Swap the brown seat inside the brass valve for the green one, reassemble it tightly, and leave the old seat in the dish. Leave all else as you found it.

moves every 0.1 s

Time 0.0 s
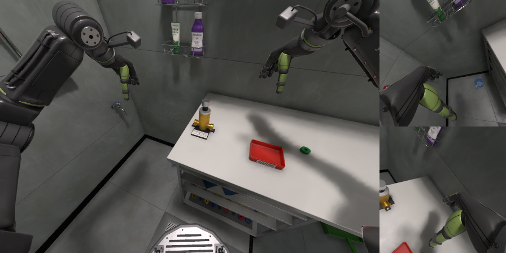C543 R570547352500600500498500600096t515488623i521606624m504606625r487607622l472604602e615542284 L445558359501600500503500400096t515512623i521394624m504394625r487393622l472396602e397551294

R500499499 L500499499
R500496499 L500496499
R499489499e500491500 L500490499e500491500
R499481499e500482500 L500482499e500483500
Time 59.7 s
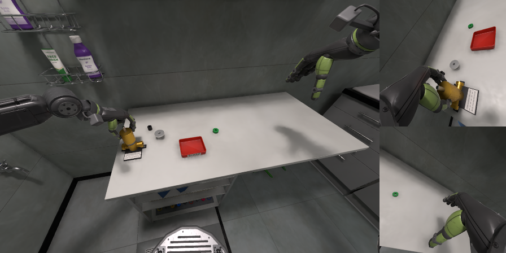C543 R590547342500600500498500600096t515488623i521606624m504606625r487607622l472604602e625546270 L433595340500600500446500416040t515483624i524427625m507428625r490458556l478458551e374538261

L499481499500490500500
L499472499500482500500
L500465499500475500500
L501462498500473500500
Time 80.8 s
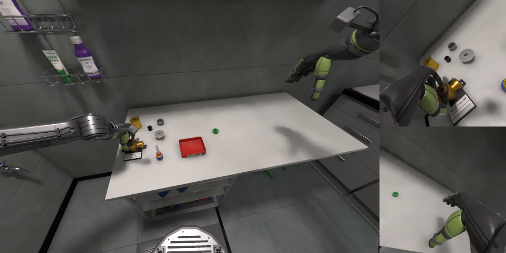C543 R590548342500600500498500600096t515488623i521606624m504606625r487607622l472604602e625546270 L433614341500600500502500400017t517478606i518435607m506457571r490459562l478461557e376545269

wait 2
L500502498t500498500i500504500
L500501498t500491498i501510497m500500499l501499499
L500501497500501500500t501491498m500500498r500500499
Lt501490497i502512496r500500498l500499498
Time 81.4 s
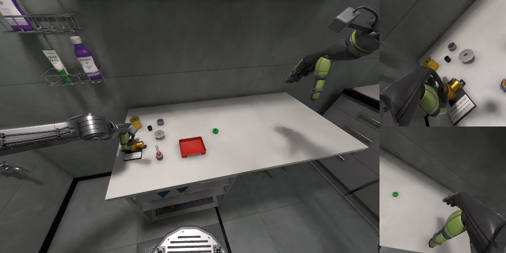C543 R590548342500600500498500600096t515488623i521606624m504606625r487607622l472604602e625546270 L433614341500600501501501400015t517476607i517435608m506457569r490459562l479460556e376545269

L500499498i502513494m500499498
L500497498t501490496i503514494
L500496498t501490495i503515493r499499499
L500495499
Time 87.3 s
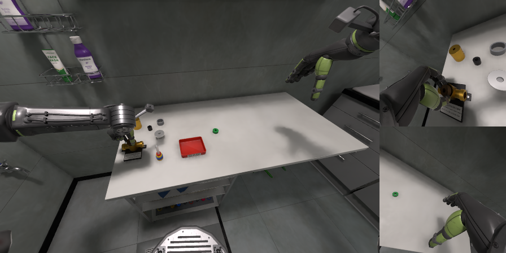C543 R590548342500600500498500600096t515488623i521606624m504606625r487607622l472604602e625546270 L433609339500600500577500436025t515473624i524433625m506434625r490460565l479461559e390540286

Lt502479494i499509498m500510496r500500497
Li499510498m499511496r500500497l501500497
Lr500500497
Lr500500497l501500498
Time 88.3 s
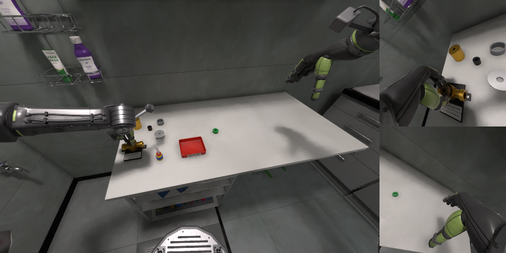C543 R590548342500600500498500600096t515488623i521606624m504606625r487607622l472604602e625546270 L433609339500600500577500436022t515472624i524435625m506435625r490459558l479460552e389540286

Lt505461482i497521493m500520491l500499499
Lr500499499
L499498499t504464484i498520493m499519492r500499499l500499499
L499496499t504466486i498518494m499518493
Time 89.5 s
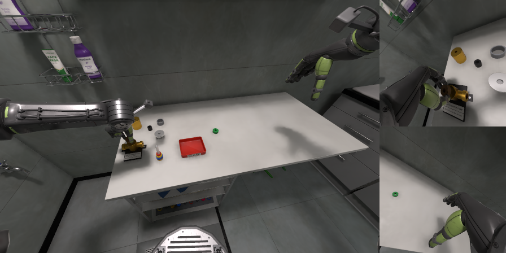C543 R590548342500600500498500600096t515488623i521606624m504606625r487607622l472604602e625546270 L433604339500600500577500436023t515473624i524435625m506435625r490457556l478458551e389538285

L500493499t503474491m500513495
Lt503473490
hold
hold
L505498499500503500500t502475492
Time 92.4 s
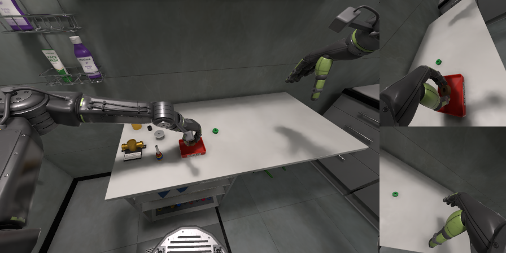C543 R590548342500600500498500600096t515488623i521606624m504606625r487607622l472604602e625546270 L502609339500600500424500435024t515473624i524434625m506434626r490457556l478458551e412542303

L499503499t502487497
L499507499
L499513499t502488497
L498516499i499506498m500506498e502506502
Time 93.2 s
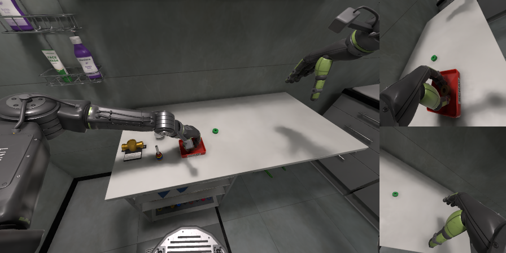C543 R590548342500600500498500600096t515488623i521606624m504606625r487607622l472604602e625546269 L502619339500600500424500435024t516474624i524435625m506435626r490457556l478458551e413547304

hold
Lm500505498
Lt500488497
hold
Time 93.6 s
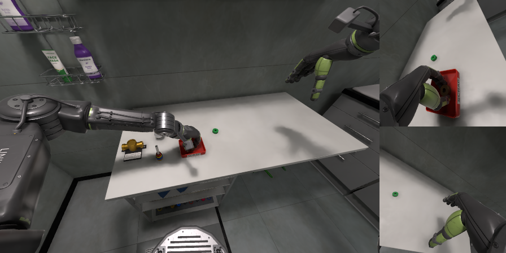C543 R590548342500600500498500600096t515488623i521606624m504606625r487607622l472604602e625546270 L502619339500600500424500435024t516474624i524434625m506435625r490457556l478458551e413547304

Lt500491498i499505499m500504499
L499499500500498500500t500497500i500502500m500501500
L499499500500496500500t500501500i500499500m500499500
L499499499500497500500t500503500i500497500m500497500
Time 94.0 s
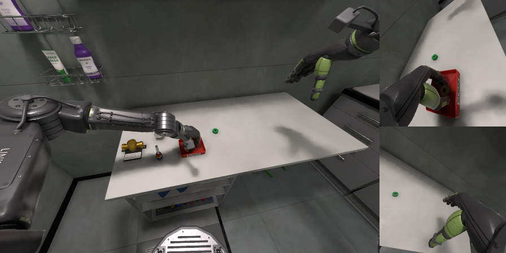C543 R590548342500600500498500600096t515488623i521606624m504606625r487607622l472604602e624546270 L502619339500600500427500432027t515475625i524433625m506434625r490457556l478458551e413548304

L499498499500498500500t500505500i500495500m500495500
L500492499t500505500i500494500m500492500r500500503l500501504
L500485499t500503500m500495500r500501503l500501503
L499483499t500501500r500502507l501502506
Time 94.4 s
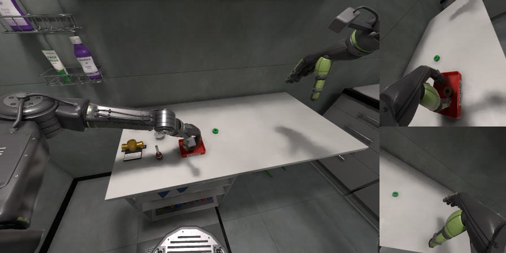C543 R590548342500600500498500600096t515488623i521606624m504606625r487607622l472604602e625546269 L502615339500600500428500431038t515480624i524427625m506427625r490458559l478459554e413546303

L499485499r500501503l500501503
L499490499l500500503
Lt500499500r500500502l500500502
hold
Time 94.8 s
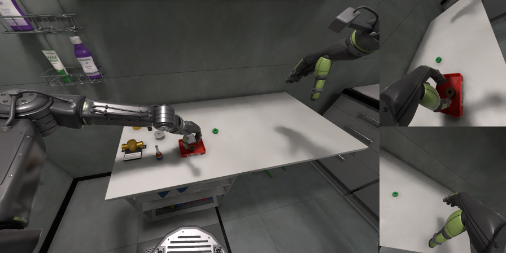C543 R590548342500600500498500600096t515488623i521606624m504606625r487607622l472604602e625546269 L502612339500600500428500431038t515480624i524427625m506427625r490459563l478460558e413544303

hold
Lt500501500i500499500m500501500
Lt500508501i498490502m499510494
Lt500519501i496479501m499522479r500500501
Lt500528499i494474499m500527461r500500502l501500501
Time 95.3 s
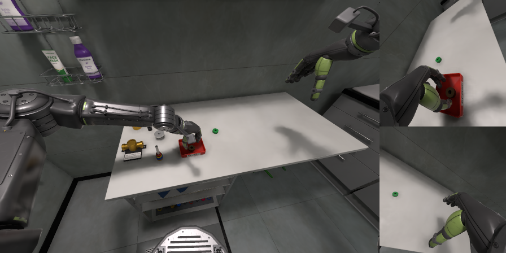C543 R590548342500600500498500600096t515488623i521606624m504606625r487607622l472604602e625546269 L502612339500600500428500431042t515484625i523421627m506433622r490459564l478461558e413544303

Lt500525498i494478497m501518458
Li495488497
Lr500501501
Lm500500496
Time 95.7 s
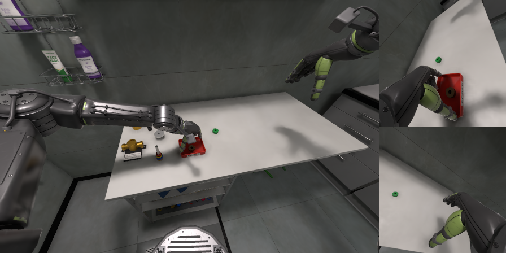C543 R590548342500600500498500600096t515488623i521606624m504606625r487607622l472604602e625546269 L502612339500600500428500431071t515512623i516395624m507457576r490459566l479461559e413544303

hold
L502499501500499500500t500485501i500511501
L507500506500497500500t500484501
L514501513500494500500t500486498i500513499
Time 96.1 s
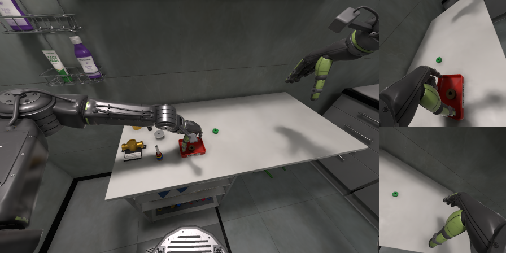C543 R590548342500600500498500600096t515488623i521606624m504606625r487607622l472604602e625546270 L503612340500600500429500430055t515500625i515404625m506456574r490460566l479461559e415544304

L523502520500491500500t500491493i500513489e530501511
L530503525500488500500t501489485i501515483
L533503528501487500500t501490485
L533504530501486500500t500496491i500503492
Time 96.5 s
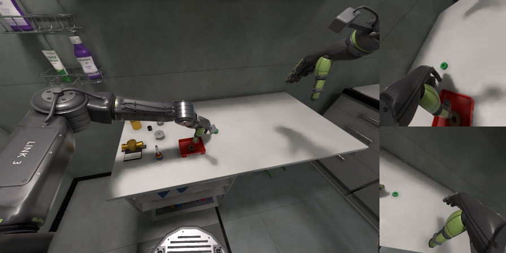C543 R590548342500600500498500600096t515488623i521606624m504606625r487607622l472604602e624546269 L516614351500600499442499419032t516486611i516422610m506456574r490460566l479461559e430546309

L533506530501485500500t499498497i499500500
L532508528501486500500t500494498i500505499m500500498r500499498l500500499
L531510527501487499500t500499499i500501500m500500501r499500500l500501500
Re500500500 L525510522501489499500m500500501e540524497
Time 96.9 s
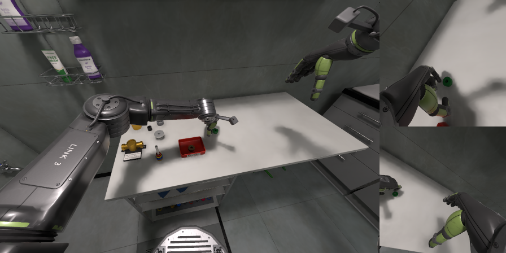C543 R589548342500600500498500600096t515488623i521606624m504606625r487607622l472604602e624546269 L530618364500600499460499408026t516481607i516425608m506456573r490460565l479461559e452553310

L516507514501493500500r500500501l500500501e528523496
L507504507501496500500i500499500e515518497
L502501502e506507498
Le502503499
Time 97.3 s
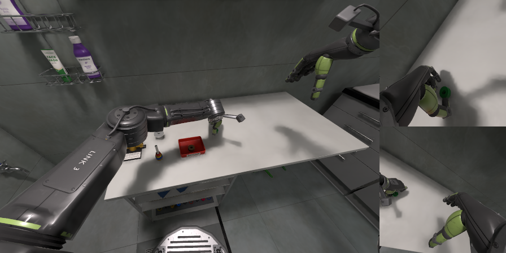C543 R589547342500600500498500600096t515488623i521606624m504606625r487607622l472604602e624546270 L535621368500600499467499406029t516484607i516423608m506456574r490460566l479461560e459559309

hold
hold
L497506498
L495512497e496515499
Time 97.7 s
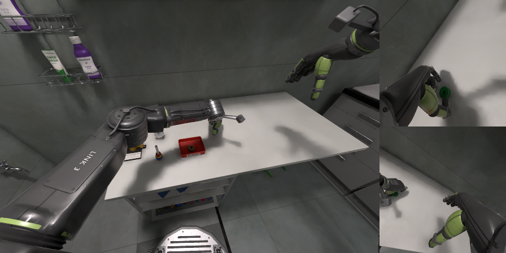C543 R589548342500600500498500600096t515488623i521606624m504606625r487607622l472604602e624546270 L534622368500600500467500406029t516484607i516423608m506456574r490460566l479461560e459560309

L495509498e496514499
L497502499
hold
hold
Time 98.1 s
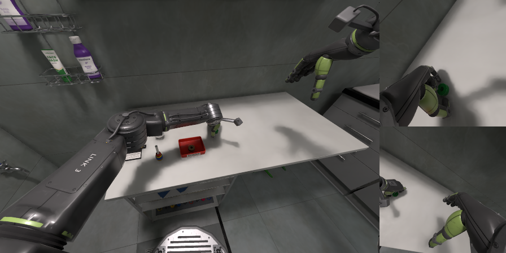C543 R589548342500600500498500600096t515488623i521606624m504606625r487607622l472604602e624546269 L533624368500600500467500406029t516484607i516423608m506456574r490460566l479461560e458564309

hold
hold
Lt502487499i502512500
hold
Li501512500
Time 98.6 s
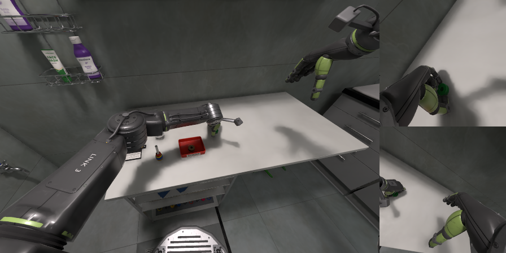C543 R589548342500600500498500600096t515488623i521606624m504606625r487607622l472604602e624546269 L533624368500600500467500406016t517475607i518432608m506456574r490460566l479461560e458564309

Lt500499500i500501499
Lt499504499i500503498m500500499r500500499l500500499
Lt499500498i501506496m500500497r500500497l501500497
Lt500496497i502508496
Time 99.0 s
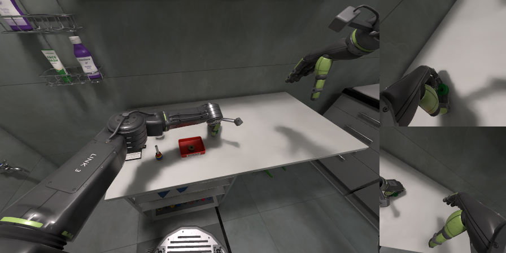C543 R589548342500600500498500600096t515488623i521606624m504606625r487607622l472604602e624546270 L533624368500600500467500406017t517477607i517433608m506456574r490460566l478461559e458564309

Li501506498m500500497r500500497l501500497
Lt500492498i501509498m500500497r500500497l501500497
Lt500493498m500500497r500500497
Lt500495498i501509497m500500497r500500497l500500498
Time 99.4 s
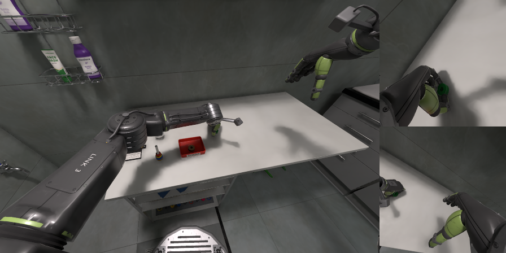C543 R589548342500600500498500600096t515488623i521606624m504606625r487607622l472604602e624546269 L533624368500600500467500406015t517475607i517434608m506456569r490460561l479461555e458564309

Lt500498499i501506498m500500497r500500497l500500498
L499496499i501505498m500500497l500500498
L499492499t499499499m500500497r500499498l500499498
L494487498500499500500m500499498e493502500
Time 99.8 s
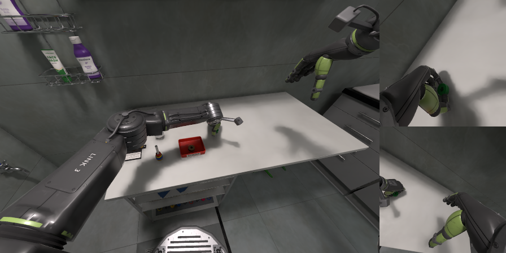C543 R589548342500600500498500600096t515488623i521606624m504606625r487607622l472604602e624546269 L533623368500600500467500406015t518475607i517434608m506456565r491460558l479460553e457563309

L485482496500497500500r499498499e485502502
L473482493500496500500e472496503
L462484490501496500500e461491503
L455488489500496500500t499498499i501506498r500499500l500499500e457491501
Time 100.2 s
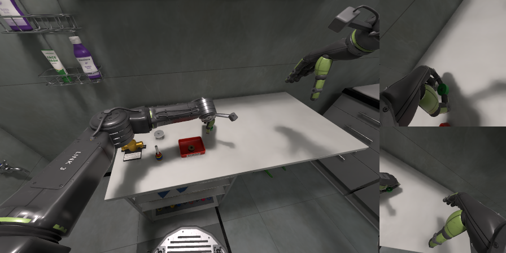C543 R589548342500600500498500600096t515488623i521606624m504606625r487607622l472604602e624546269 L523616365500600501472501404016t517475607i517434608m506455564r490458557l479460552e445562310

L452492488499496500500t499497498i501507497m500500499r500499499
L451494487499495500500t499496498l500499499
L450494487500495500500t500495498i502508496
L450495487500496500500t500494498i502509496e455494488
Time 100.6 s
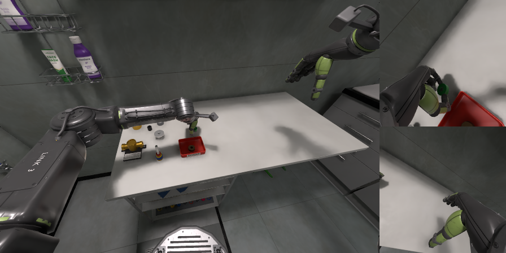C543 R589547342500600500498500600096t515488623i521606624m504606625r487607622l472604602e624546269 L502613360500600501479501402015t517475607i517434608m506455563r490457556l478458551e424560308

L450495487499496500500i502510495
L450495487499495500500m500500499
L451495488499495500500
L451495488499496500500r500499499
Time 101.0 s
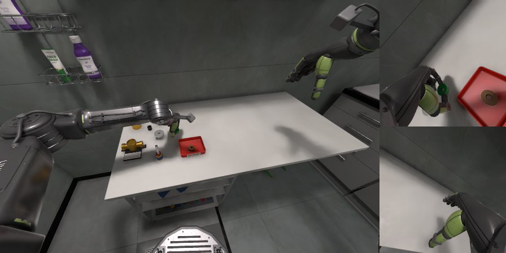C543 R590547342500600500498500600096t515488623i521606624m504606625r487607622l472604602e624546270 L483611356500600501485501401015t517475607i518434608m506455563r490457556l478458551e405558300

L451495488500496501500t499495497i501509496e464494476
L450495487500496501500t499498498i500506497e464494472
L451495487500495500500t499499499i500505498e466497470
L451496488500495500500m500500501r500501501l500500501e468497468
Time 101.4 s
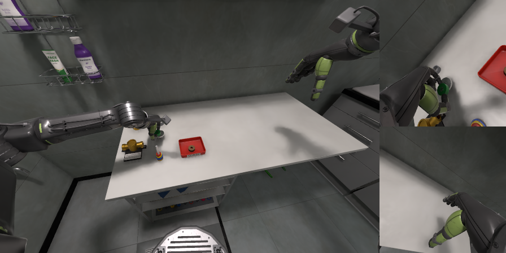C543 R590548342500600500498500600096t515488623i521606624m504606625r487607622l472604602e625546269 L459610350500600501492501400015t517475606i517434608m506455563r490457556l478458551e389557288

L451497488499496500500
L452497488499496500500
L455499488500496500500
L462501491500496500500
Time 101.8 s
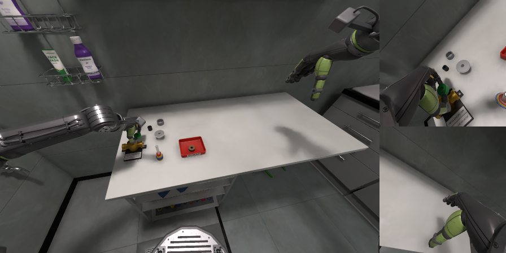C543 R590548342500600500498500600096t515488623i521606624m504606625r487607622l472604602e625546270 L438609345500600500499500400015t517475607i517434608m506455563r490458557l478458552e377557272

L474502493
L485502496
L495500498500499501500
L499499499
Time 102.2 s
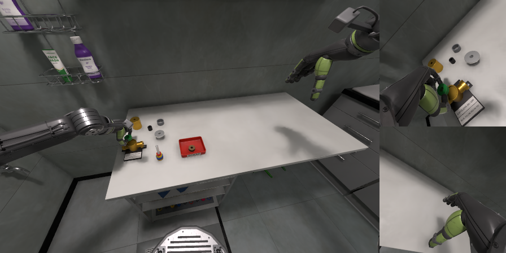C543 R590548342500600500498500600096t515488623i521606624m504606625r487607622l472604602e625546270 L430610343500600500501500400015t517475607i517434608m506455563r490458557l478458552e374557266

hold
hold
L504500496501500503500
L507500493503500506500
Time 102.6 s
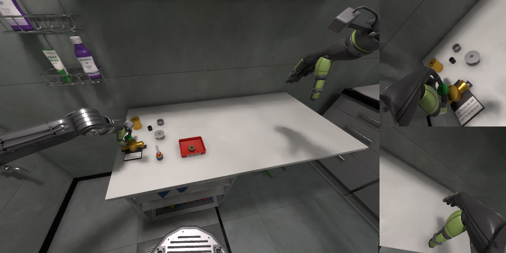C543 R590548342500600500498500600096t515488623i521606624m504606625r487607622l472604602e625546270 L430610343499600500502500400015t517475607i517434608m506455563r490458557l478458552e374557267

L507501493504500507500
L506502495503500505500
L504502497501500503500
L501503498
